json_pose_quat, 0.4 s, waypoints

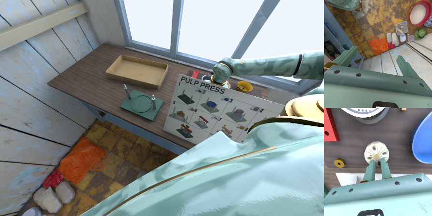R 362 -445 50, -1 0 -100, -62 -78 0, 17. L 326 553 330, 0 0 -100, 0 100 0, 110. Base. Head -28 58. Camera 152 -32 557, 47 -25 -85, -47 -88 0
{"right": {"position": [0.362, -0.445, 0.050], "rotation": [0.000, -0.945, 0.328, 0.003], "gripper": 0.017}, "left": {"position": [0.326, 0.553, 0.330], "rotation": [0.001, 0.000, -1.000, 0.000], "gripper": 0.110}, "base": [0.000, 0.000, 0.000], "head": [-0.490, 1.012]}

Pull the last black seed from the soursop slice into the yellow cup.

{"right": {"gripper": 0.009}, "left": {"position": [0.326, 0.554, 0.330], "rotation": [0.000, 0.000, -1.000, 0.000]}, "head": [-0.487, 1.012]}
